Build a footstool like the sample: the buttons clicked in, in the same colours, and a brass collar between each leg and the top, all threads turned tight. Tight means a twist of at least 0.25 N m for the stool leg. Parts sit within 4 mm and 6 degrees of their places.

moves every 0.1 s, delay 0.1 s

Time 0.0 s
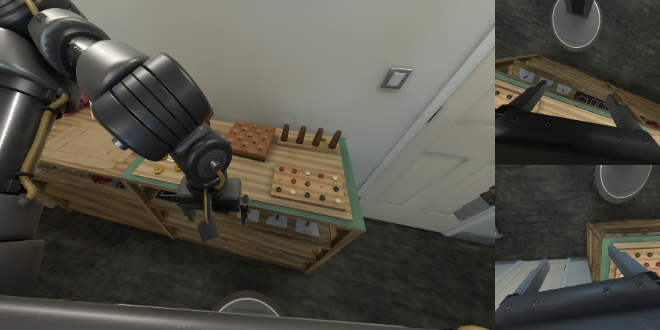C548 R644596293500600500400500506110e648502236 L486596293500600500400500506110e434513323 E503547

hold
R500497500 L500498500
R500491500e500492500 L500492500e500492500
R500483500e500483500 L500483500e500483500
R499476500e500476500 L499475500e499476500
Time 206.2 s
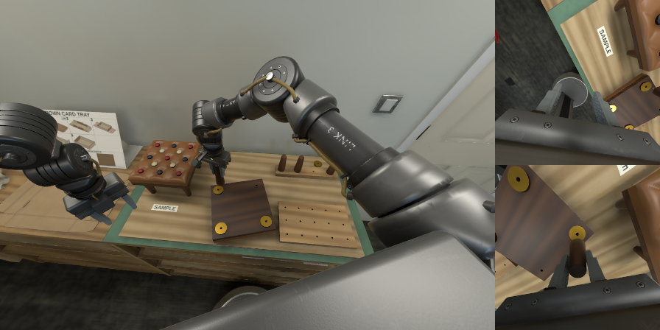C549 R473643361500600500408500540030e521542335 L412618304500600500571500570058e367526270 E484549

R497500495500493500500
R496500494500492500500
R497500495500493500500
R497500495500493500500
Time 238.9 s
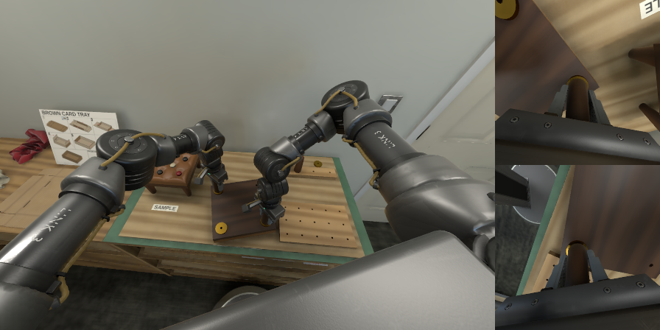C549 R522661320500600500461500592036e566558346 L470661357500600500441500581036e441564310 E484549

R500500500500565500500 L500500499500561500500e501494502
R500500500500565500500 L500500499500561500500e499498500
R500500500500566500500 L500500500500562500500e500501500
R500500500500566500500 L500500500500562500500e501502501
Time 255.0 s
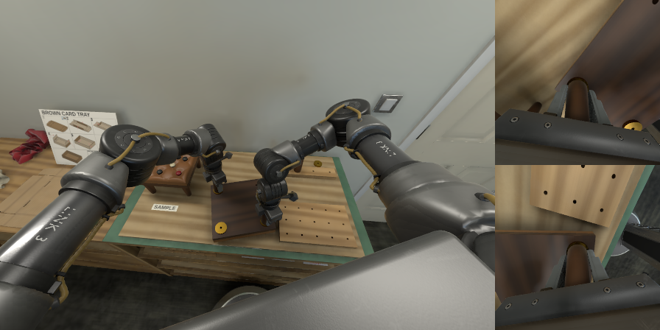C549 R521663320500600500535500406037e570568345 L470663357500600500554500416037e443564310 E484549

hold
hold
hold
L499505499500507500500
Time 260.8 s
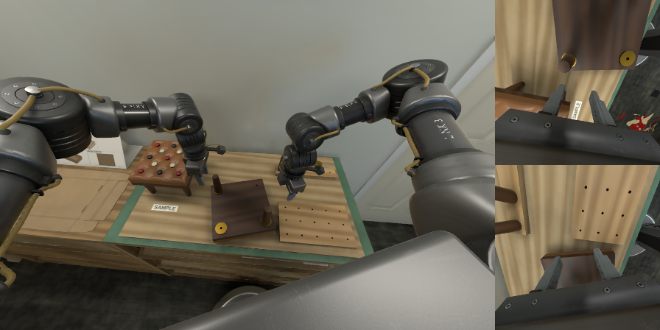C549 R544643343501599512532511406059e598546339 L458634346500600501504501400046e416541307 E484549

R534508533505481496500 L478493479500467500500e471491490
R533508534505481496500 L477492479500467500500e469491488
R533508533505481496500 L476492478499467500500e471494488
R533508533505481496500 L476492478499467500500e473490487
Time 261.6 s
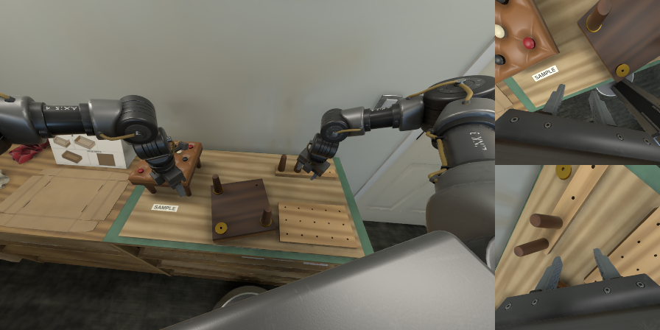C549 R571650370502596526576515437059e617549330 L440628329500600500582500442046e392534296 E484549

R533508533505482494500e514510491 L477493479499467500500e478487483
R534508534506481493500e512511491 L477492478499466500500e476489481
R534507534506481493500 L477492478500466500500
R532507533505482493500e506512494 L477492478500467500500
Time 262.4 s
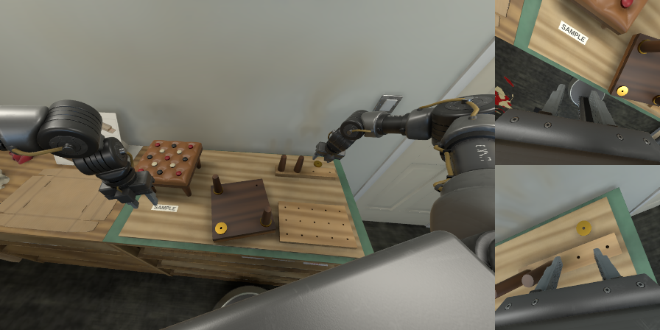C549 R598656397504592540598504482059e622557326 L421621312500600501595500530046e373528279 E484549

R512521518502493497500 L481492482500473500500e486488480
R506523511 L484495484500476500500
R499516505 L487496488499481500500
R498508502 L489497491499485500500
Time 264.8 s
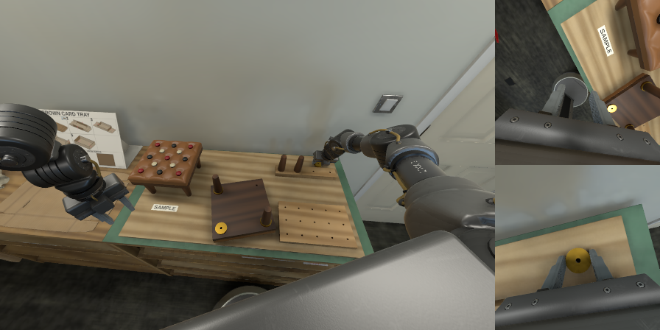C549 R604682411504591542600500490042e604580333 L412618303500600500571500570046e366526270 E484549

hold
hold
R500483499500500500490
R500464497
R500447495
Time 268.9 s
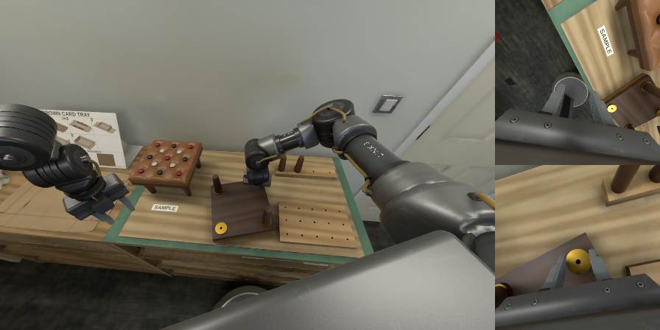C549 R514666365504591542600500490042e562569344 L412618303500600500571500570046e366526270 E484549

hold
hold
hold
hold
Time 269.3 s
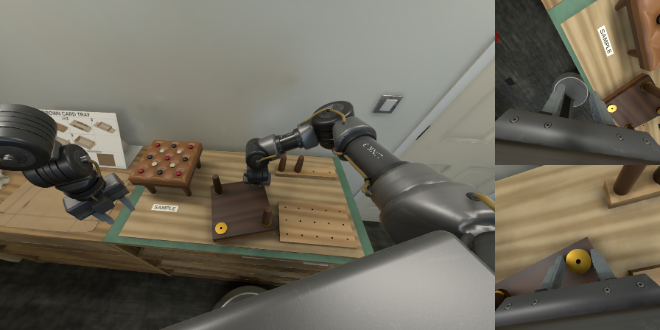C549 R514667366504591542600500490058e562569344 L412618303500600500571500570046e366526270 E484549

hold
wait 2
R502485497
R506472495
R519469504496501501500e525473504
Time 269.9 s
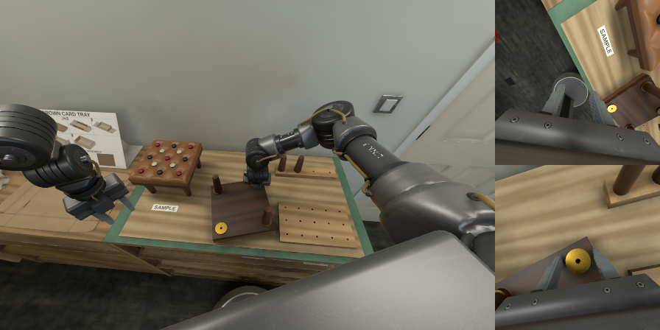C549 R515664365504591542600500491058e563566345 L412618303500600500571500570046e366526270 E484549

R536478515492502501492e540476501
R546483524489503502500
R548486526489502502500
R548485527489502502500
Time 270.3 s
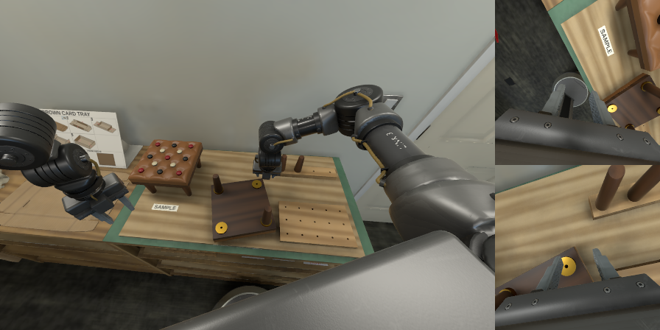C549 R529655371503595532599501488050e581557344 L412618303500600500571500570046e366526270 E484549

R547485525490502502500
R546484525490503502500
R546485524490502501500
R547485525489502501500
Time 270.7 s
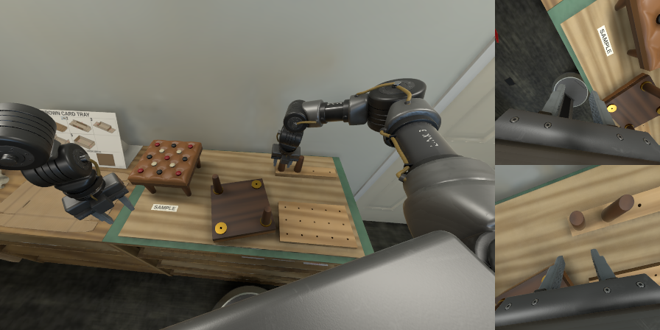C549 R547649382501598518599502485050e594553341 L412618303500600500571500570046e366526270 E484549

R547485525489502501500e506488499
R543487523490503501500
R536490520492502500500
R524502512495501500500
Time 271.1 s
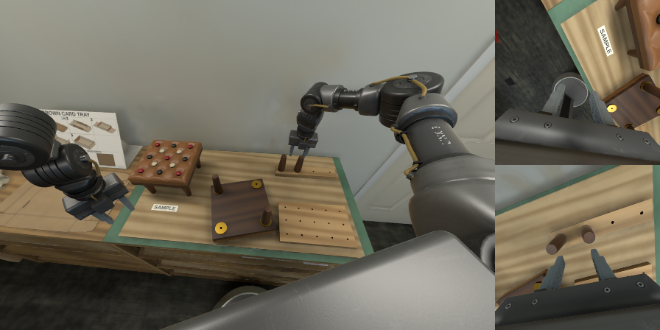C549 R565643391500600503598501481050e594550341 L412618303500600500571500570046e366526270 E484549

R511512506
R503514501
hold
R501502500
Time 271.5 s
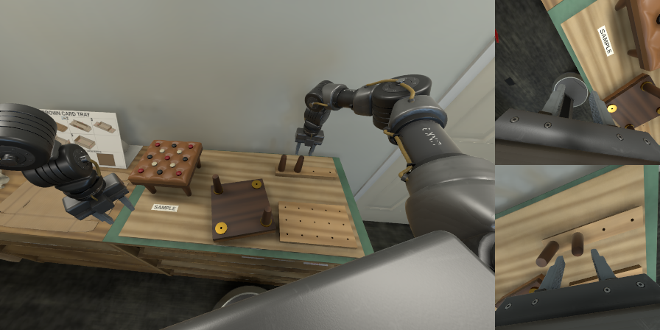C549 R570647394500600500598500481050e592553341 L412618303500600500571500570046e366526270 E484549

hold
hold
hold
R500511500
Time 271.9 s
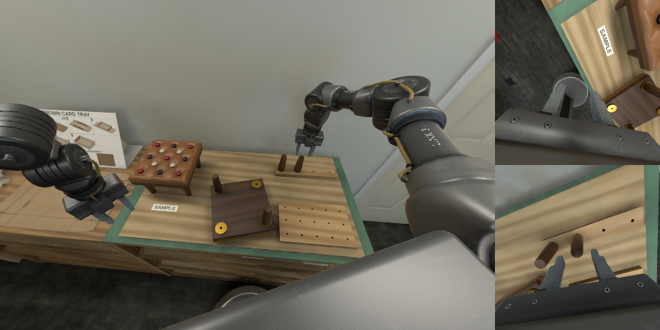C549 R570647394500600500598500481050e592553342 L412618303500600500571500570046e366526270 E484549

R500522501
R500530500
R500528501
R500523500
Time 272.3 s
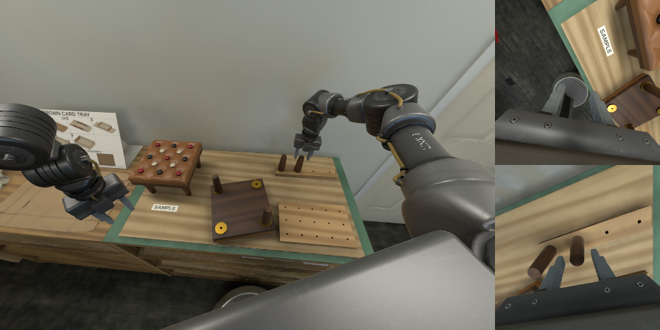C549 R570657394500600500598500481050e589560342 L412618303500600500571500570046e366526270 E484549

R500517500
R500509499
hold
hold
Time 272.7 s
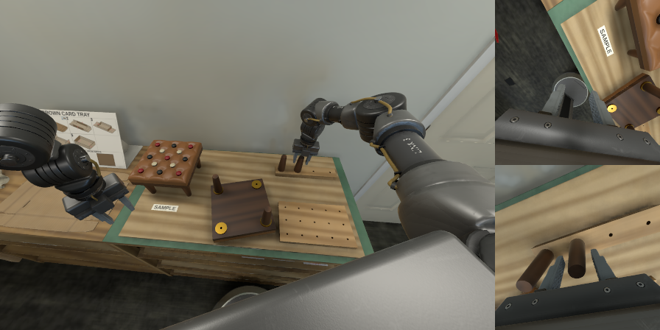C549 R570662394500600500598500481050e588563342 L412618303500600500571500570046e366526270 E484549

R500500500500500500460
R500500500500500500460
R500500500500500500460
R500500500500500500460
hold
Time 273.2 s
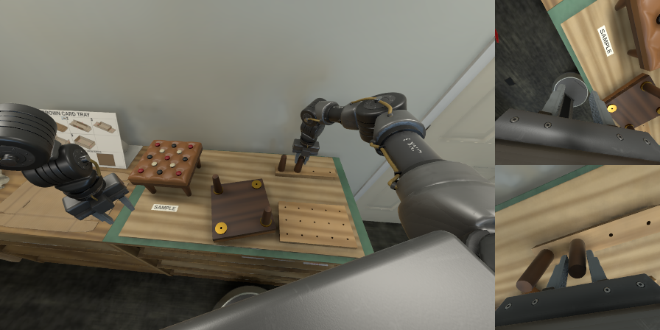C549 R570662394500600500598500481030e588563342 L412618303500600500571500570046e366526270 E484549

hold
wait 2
R499483499
R496468497500498500500
R484467488500484500500
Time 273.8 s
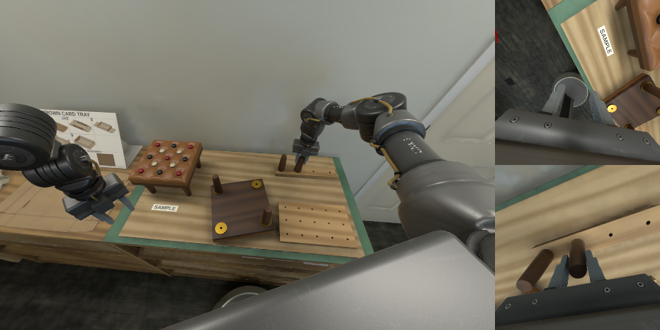C549 R570658394500600501598500481030e590559342 L412618303500600500571500570046e366526270 E484549

R470480475499467500500
R461489467499457500500e500479501
R458492466500455500500
R457494465500454500500
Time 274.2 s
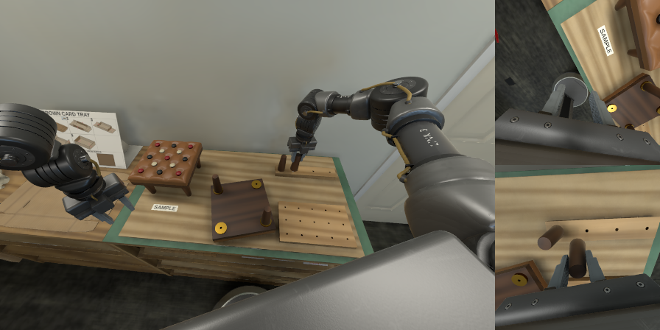C549 R558650384500600500597500525030e591550342 L412618303500600500571500570046e366526270 E484549

R457494464499453500500
R458494465499454500500
R458494465499455500500
R458494465500455500500
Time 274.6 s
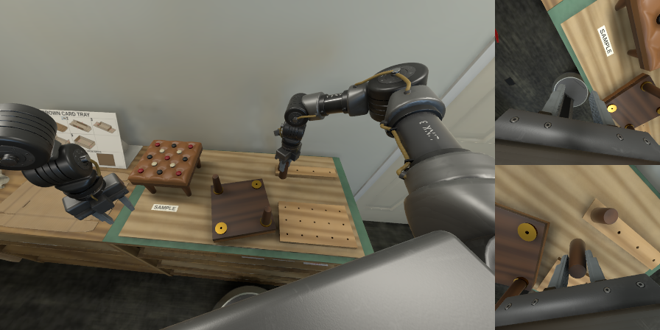C549 R539648368500600500556500583030e584546343 L412618303500600500571500570046e366526270 E484549

R457494465500454500500
R458494465500454500500e466486503
R457493465499454500500
R458494465499454500500
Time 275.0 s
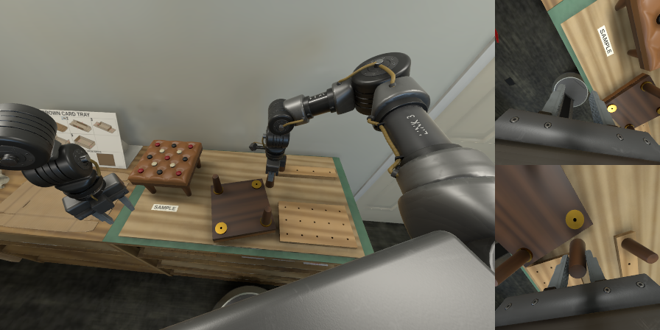C549 R524645356500600501502499600030e571540345 L412618303500600500571500570046e366526270 E484549

R458494465499454501500
R458494465499454501500
R458493465500455500500
R458493465500454500500
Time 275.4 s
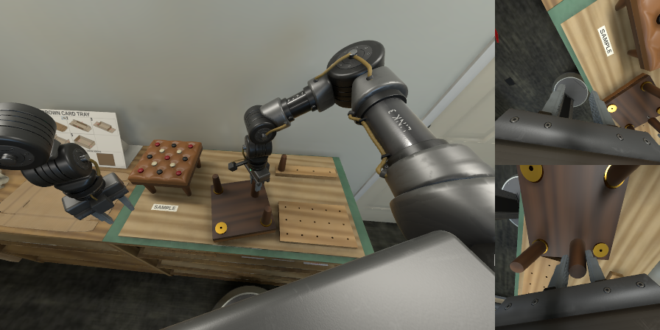C549 R507643342500600500442500581030e554537344 L412618303500600500571500570046e366526270 E484549

R458494465500454500500
R457494465500454500500e451490487
R457494465500455500500e450490484
R461494468500457500500e454490482
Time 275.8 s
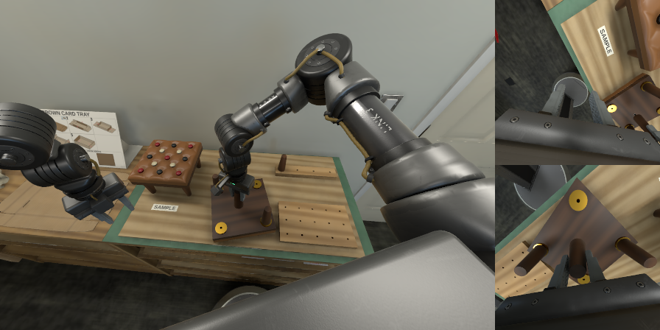C549 R490641328500600500405500530030e535533339 L412618303500600500571500570046e366526270 E484549

R467497473500463500500e462493483
R477504481499474500500
R487510489499486500500
R496510496500495501500
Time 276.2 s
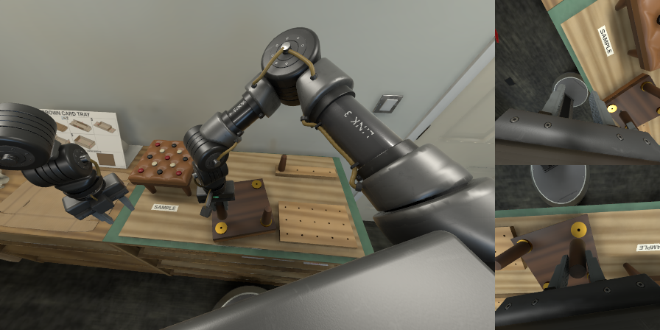C549 R478641319501600500401501485030e523533334 L412618303500600500571500570046e367526270 E484549

R500506499
R501502500
hold
hold
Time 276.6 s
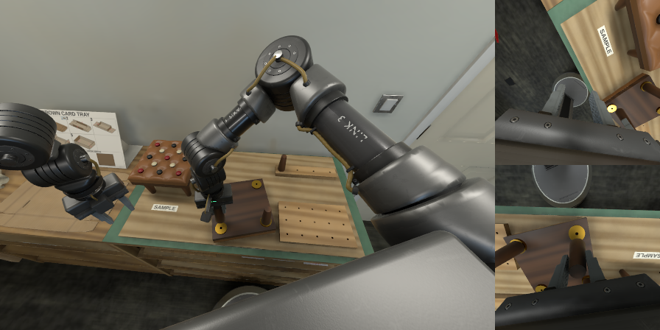C549 R477643318500600500401500483030e522534334 L412618303500600500571500570046e366526270 E484549

hold
R500500498500498500500
R500500495500495500500
R500500494500494500500
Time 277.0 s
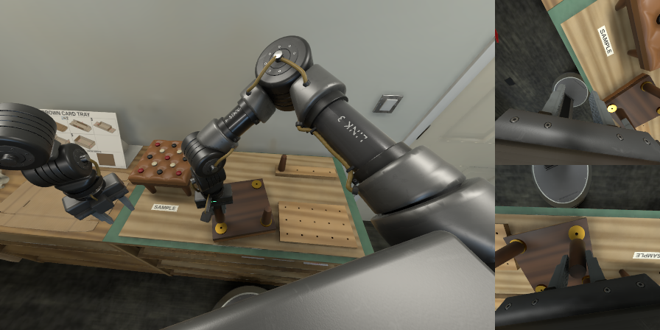C549 R477643317500600500402500480030e522534334 L412618303500600500571500570046e366526270 E484549

R500500493500494500500
R500501494500494500500
R500501494500494500500
R501500494500495500500
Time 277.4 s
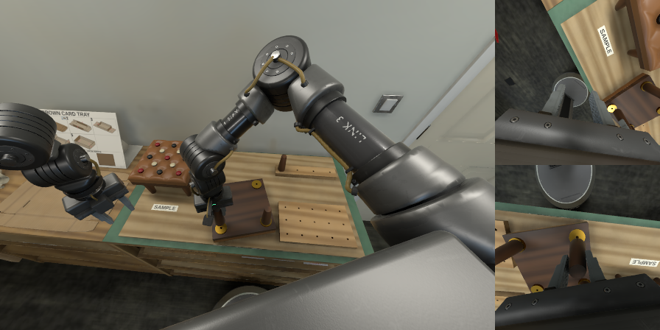C549 R477644315500600500404500473030e521534333 L412618303500600500571500570046e366526270 E484549

R501500494500495500500
R501502495500496500500
R500504496500496500500
R500505498
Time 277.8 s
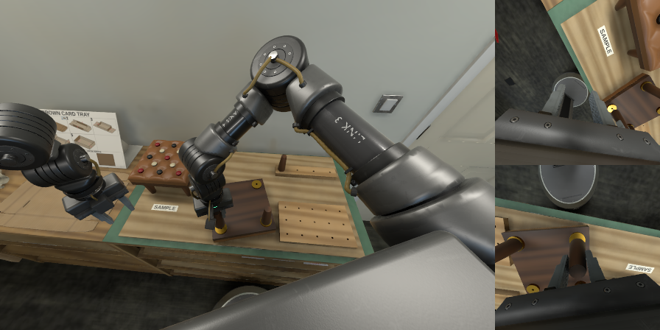C549 R477644313500600500406500467030e520534333 L412618303500600500571500570046e366526270 E484549

R500505499
R500506500
R500506500
R501506500
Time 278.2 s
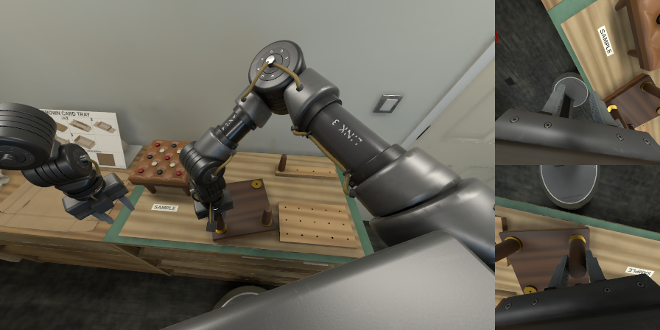C549 R477646312500600500406500466030e519536333 L412618303500600500571500570046e366526270 E484549

R501506500
R500506500
R500505500
R500505499
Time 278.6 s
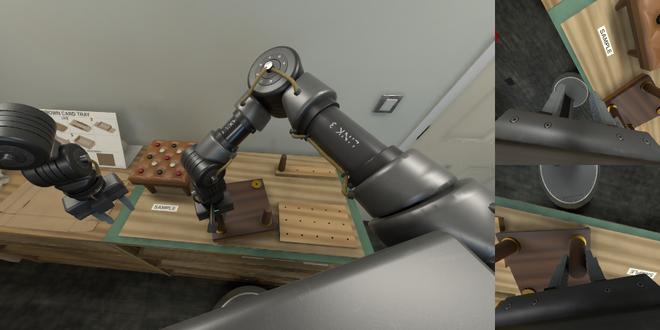C549 R477649312500600500406500465030e519538333 L412618303500600500571500570046e366526270 E484549

R500506500
R500506500
R500500500
hold
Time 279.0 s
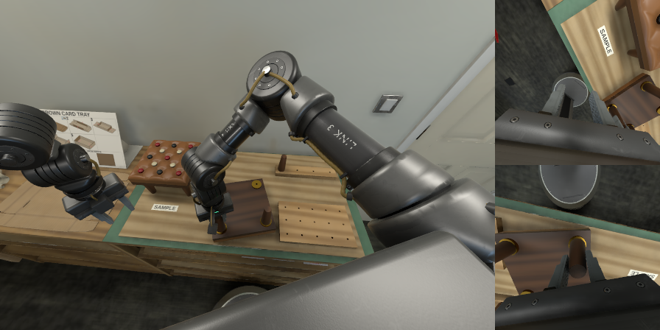C549 R477650313500600500406500465030e518540333 L412618303500600500571500570046e366526271 E484549

hold
hold
hold
hold
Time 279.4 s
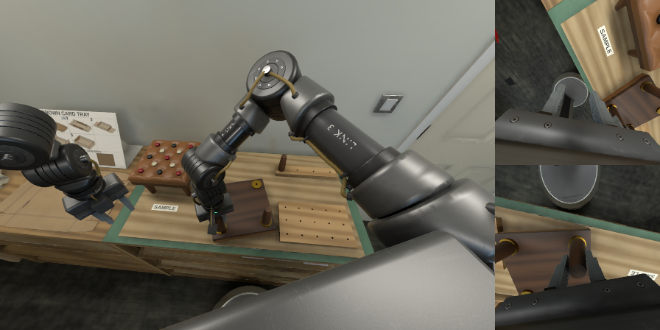C549 R477650312500600500406500465030e518539333 L412618303500600500571500570046e366526270 E484549

R500500501500525500500
R500500501500549500500
R500501501500564500500
R501501501500564500500
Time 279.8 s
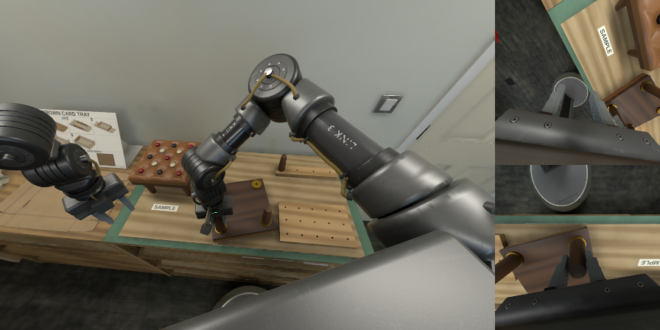C549 R477650312500600500400500507030e520543334 L412618303500600500571500570046e366526270 E484549

R501501501500565500500
R501501500500563500500
R501501500500564500500e506512504
R501501500500565500500
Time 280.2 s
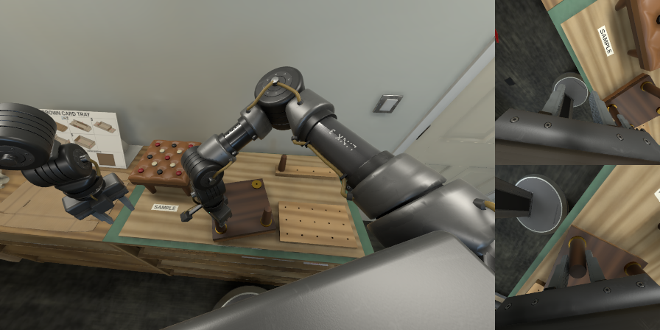C549 R477650312500600500442500582030e523549336 L412618303500600500571500570046e367526270 E484549

R501501500500564500500
R501501500500564500500
R501501500500565500500
R501501500500565500500
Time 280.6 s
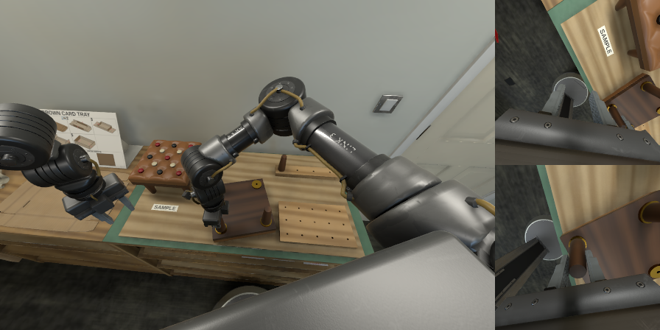C549 R477650312500600500526500596030e525554337 L412618303500600500571500570046e367526270 E484549

R501501500500565500500e503504501
R501501499500560500517e500499500
R501501499500539500500
R500501499500517500500
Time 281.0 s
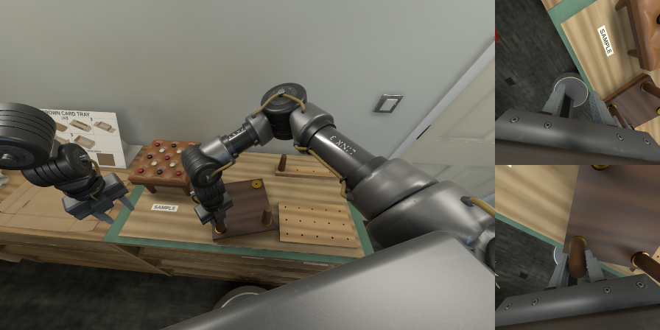C549 R477650312500600500590500544041e526555338 L412618303500600500571500570046e366526270 E484549

R500500500
hold
hold
R500499500
hold
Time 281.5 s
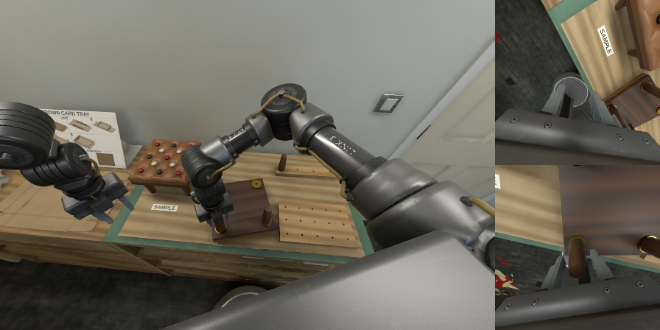C549 R477650312500600500593500538047e526556337 L412618303500600500571500570046e366525270 E484549

hold
hold
R500484500
R502468501e502466501
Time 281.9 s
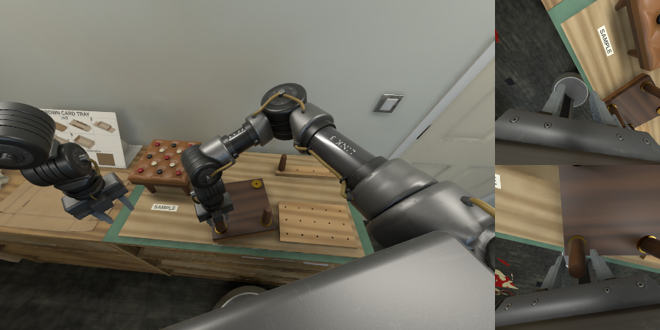C549 R477648312500600500592500538047e526554337 L412618303500600500571500570046e366525270 E484549

R509463510500502500500e512456504
R518470520500503500503e523464507
R528484531499505500500
R534494540499507500500
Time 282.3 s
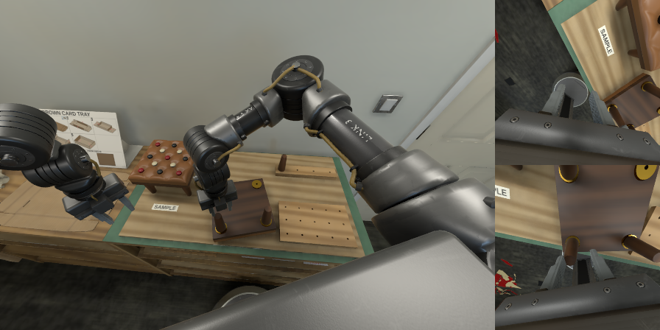C549 R484637320500600500594500535050e535541341 L412618303500600500571500570046e367526271 E484549

R538503545500508500500
R538503545500507500500
R538503544500507500500
R538502543500507499500
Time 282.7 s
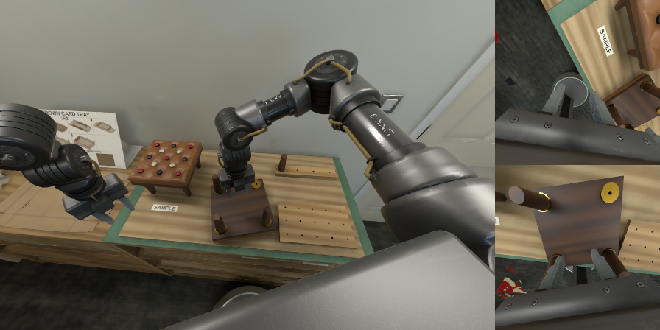C549 R499638337500600499597500525050e553542344 L412618303500600500571500570046e366526270 E484549

R537502543501507500500e535497502
R538502544501508500500
R538503545500508500500
R538503544500507500500
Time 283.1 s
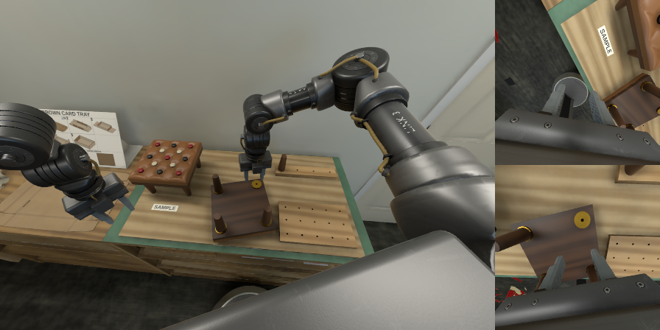C549 R514638355500600500599500514050e567541345 L412618303500600500571500570046e366526270 E484549

R538503544500507500500
R538503544501507500500
R537503544501507500500
R537502543500507499500
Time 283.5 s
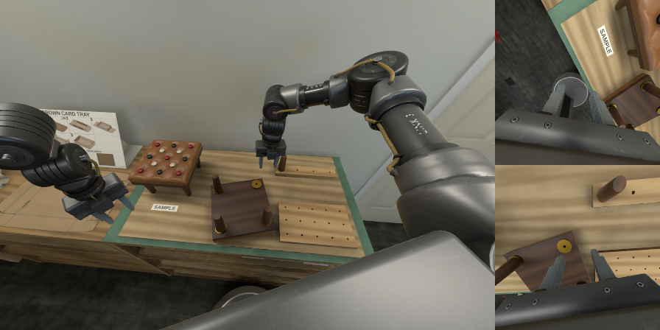C549 R529640373500600500600500505050e576543345 L412618303500600500571500570046e366526270 E484549

R537502544500508499500
R537502544501508500500
R534504540501507500500
R530505534501506500500
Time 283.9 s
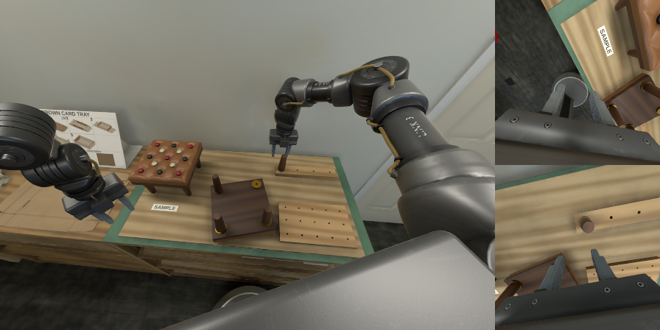C549 R544641390500600500600500494050e577545345 L412618303500600500571500570046e366526270 E484549

R519512522
R509516511
R502514503
R500507501
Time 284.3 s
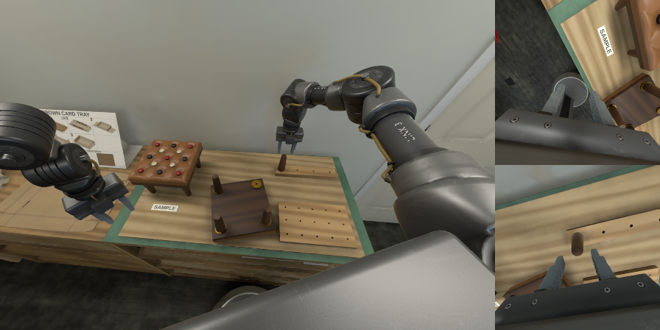C549 R549646396500600500600500491050e574550345 L412618303500600500571500570046e366526270 E484549

hold
hold
hold
hold
R500511499
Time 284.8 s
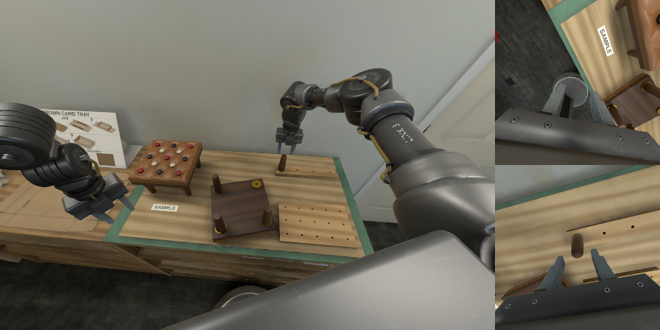C549 R549647396500600500600500491050e574551345 L412618303500600500571500570046e366526270 E484549

R500523499
R500530499
R499528500
R500523500
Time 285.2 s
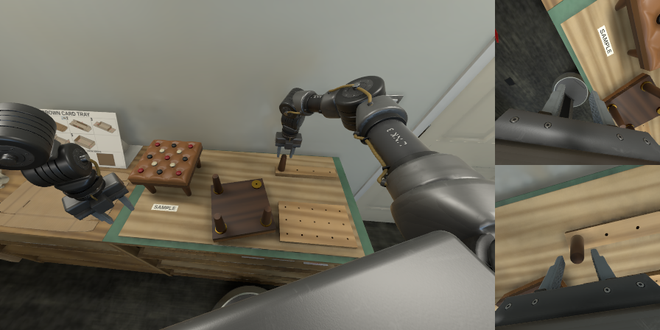C549 R549655396500600500600500491050e572558345 L412618303500600500571500570046e366526270 E484549

R500517500
R500509499
hold
hold
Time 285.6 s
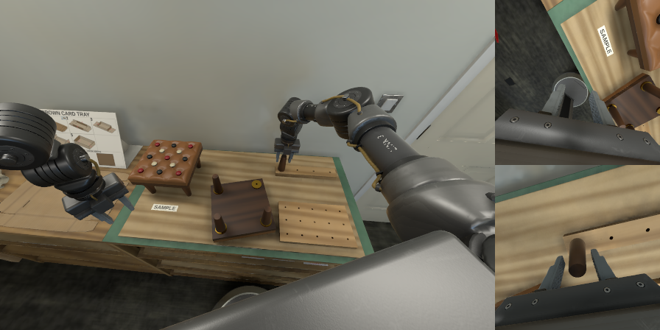C549 R549661395500600500600500491050e571562345 L412618303500600500571500570046e366526270 E484549

R500500500500500500460
R500500500500500500460
R500500500500500500460
R500500500500500500460
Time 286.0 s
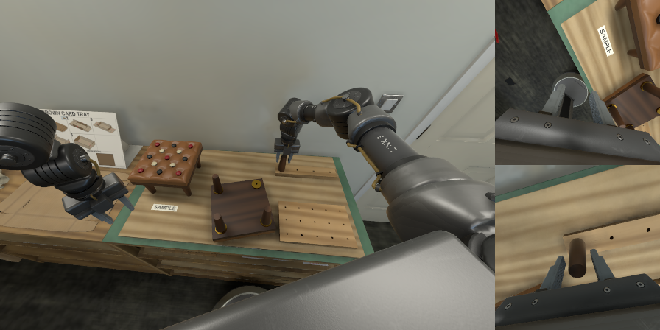C549 R549661395500600500600500491033e571562345 L412618303500600500571500570046e366526270 E484549

R500499500500500500467
hold
hold
hold
R500484500 L510502501500492500500
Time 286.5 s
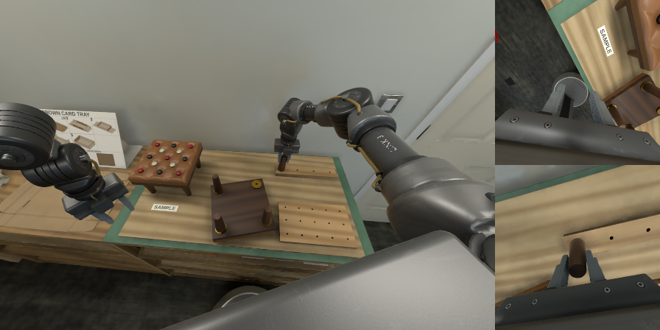C549 R549661395500600500600500491030e571562345 L412618303500600500571500570046e366526270 E484549

R499469499500498500500 L520503502500484500500
R494468495500485500500 L529505503500477500500
R489479489499470500500 L533506504500474500500
R485488485499459500500e503487501 L536507505500472500500
